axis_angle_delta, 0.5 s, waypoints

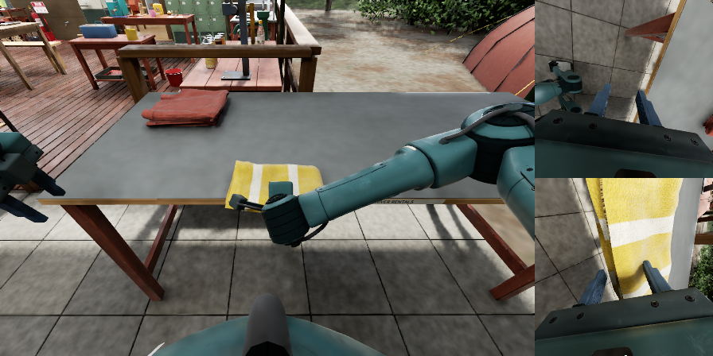R 471 -27 784, 74 0 -67, 67 1 74, 64. L 375 398 894, 18 -1 -98, 98 0 18, 44. Base. Head 0 42. Camera 113 0 1192, 74 0 -67, 0 -100 0

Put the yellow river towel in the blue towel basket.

right position: 0.2 0.0 -0.5; rotation: 0.00 -1.00 0.00 11.2; gripper: 6.3
left position: 0.0 0.0 0.0; rotation: -0.03 1.00 -0.09 0.7
base: 0.1 0.0 0.0
